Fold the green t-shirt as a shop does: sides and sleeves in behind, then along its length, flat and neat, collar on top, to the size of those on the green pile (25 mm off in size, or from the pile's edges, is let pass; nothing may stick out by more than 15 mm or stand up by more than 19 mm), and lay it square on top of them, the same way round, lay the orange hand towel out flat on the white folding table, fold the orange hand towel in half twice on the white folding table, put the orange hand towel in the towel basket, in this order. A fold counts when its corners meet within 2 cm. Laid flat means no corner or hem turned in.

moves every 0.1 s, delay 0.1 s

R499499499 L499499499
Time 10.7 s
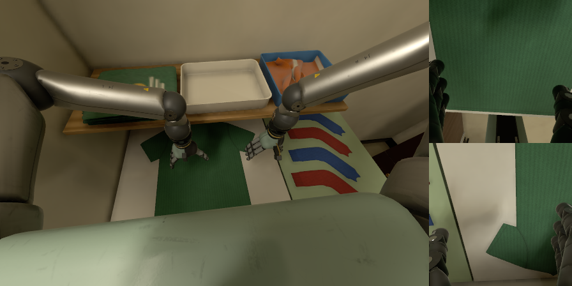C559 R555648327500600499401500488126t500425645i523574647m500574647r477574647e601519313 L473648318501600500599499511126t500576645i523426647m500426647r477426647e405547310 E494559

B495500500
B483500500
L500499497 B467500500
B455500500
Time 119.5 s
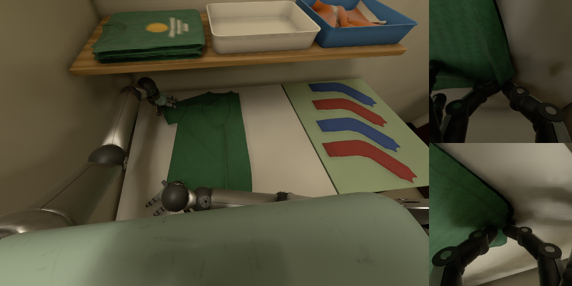C559 R455661288469591529431500428004t500488645i523600631m500510647r477600632e559632268 L425656409495589545401500489000t500511646i523423645m500494648r477423645e420603295 E494559

Rt500504500m500495500
Rt500505500m500495500
Rm500495500
Rt500508497i500502498m500487494r500502498
Rt500522488i500499501m500468480r500499501
R501504500t500532479i500496503m500455463r500496503
Rt500534478i500493505m500454461r500494505
R501503499i500493505r500493505 L502498499
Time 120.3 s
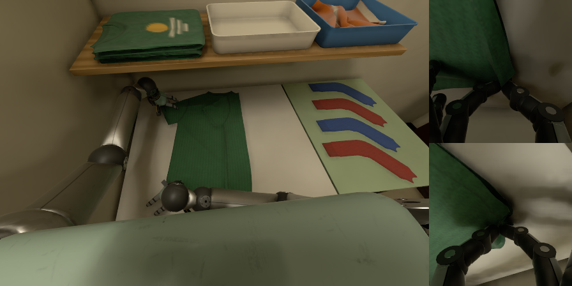C559 R455661288469591529431500428000t500490645i523597634m500506647r477597634e559632268 L425656409495589545401500489000t500511646i523423645m500494648r477423645e420603295 E494559

R502501499t500533478i500493505r500493505 L506495499501500500500
R502498499i500493504 L511492498502500501500
R503496499i500493504r500494504 L514490498502500501500
R503493499t500531480i500493504m500457466r500494503 L516489498502500500500
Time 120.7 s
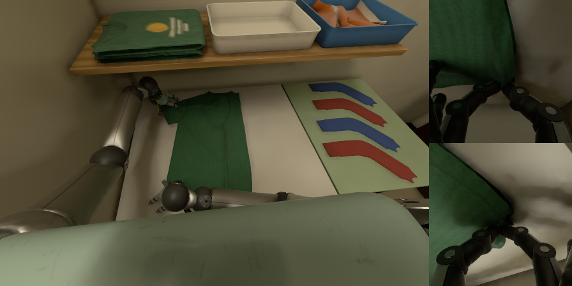C559 R455660288470591529431500428000t500490645i523589640m500506647r477590639e559632268 L428654408495588546401500489000t500511646i523423645m500494648r477423645e420604294 E494559

R503492499t500526485i500493504m500463474r500494504 L517488498503500500500
R503492500t500520489i500493504m500470482r500494503 L517488498504500501500
R502492500t500517492i500493503m500475486r500495503 L516489499504500501500
R502493499r500499500 L516489499503500500500
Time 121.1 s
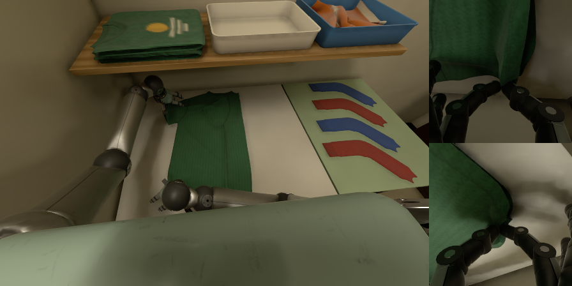C559 R456657288469591529431500428000t500490645i523580644m500506647r477582644e559633267 L436648408494586551401500489000t500511646i523423645m500494648r477423645e422607293 E494559

R502493499r500499500 L515490499503500500500
R502494499 L512492499503500501500
Rt500518491r500498501 L507495499
Rr500497501
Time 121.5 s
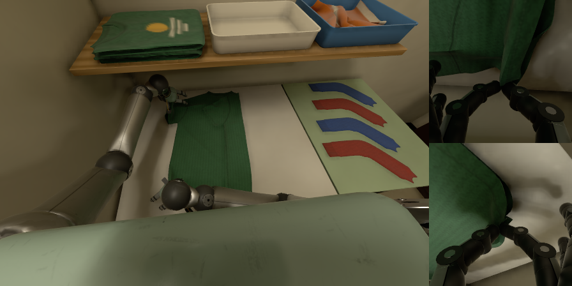C559 R457655288469591529431500428000t500490645i523577645m500506647r477581644e559633267 L440645408494584554401500489000t500511646i523423645m500494648r477423645e423608292 E494559

hold
hold
Rr500499500
hold
hold
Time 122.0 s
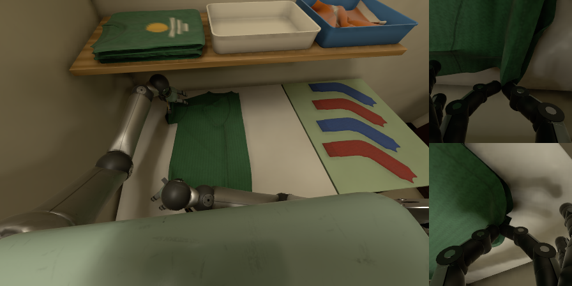C559 R457655288470591529431500428000t500490645i523578645m500506647r477577645e559633267 L441645408494584554401500489000t500511646i523423645m500493648r477423645e423608292 E494559

Ri500501500
hold
hold
hold
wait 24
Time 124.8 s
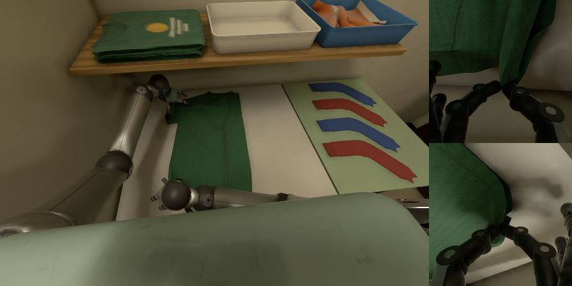C559 R457655288470591529431500428000t500490645i523578645m500506647r477577645e559633267 L441645408494584554401500489000t500511646i523423645m500493648r477423645e423608292 E494559

hold
hold
hold
hold
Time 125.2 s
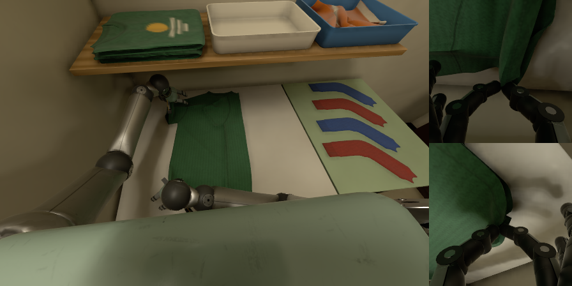C559 R457655288470591529431500428000t500490645i523578645m500506647r477577645e559633267 L441645408494584554401500489000t500511646i523423645m500493648r477423645e423608292 E494559

hold
hold
hold
hold
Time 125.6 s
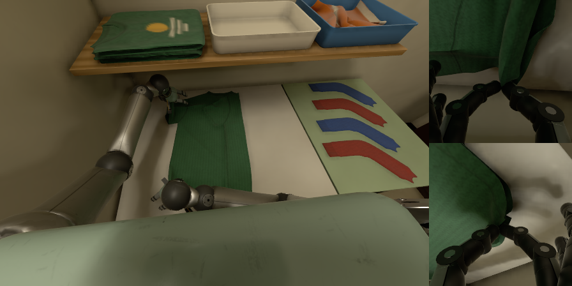C559 R457655288470591529431500428000t500490645i523578645m500506647r477577645e559633267 L441645408494584554401500489000t500511646i523423645m500493648r477423645e423608292 E494559

hold
hold
hold
hold
hold
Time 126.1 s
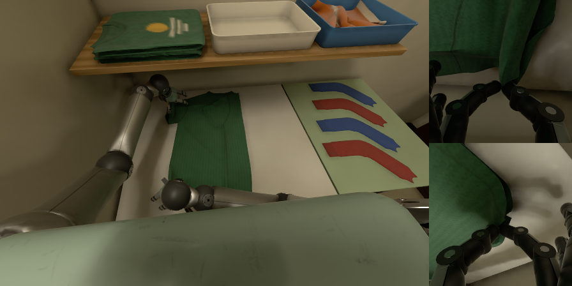C559 R457655288470591529431500428000t500490645i523578645m500506647r477577645e559633267 L441645408494584554401500489000t500511646i523423645m500493648r477423645e423608292 E494559

hold
hold
hold
hold
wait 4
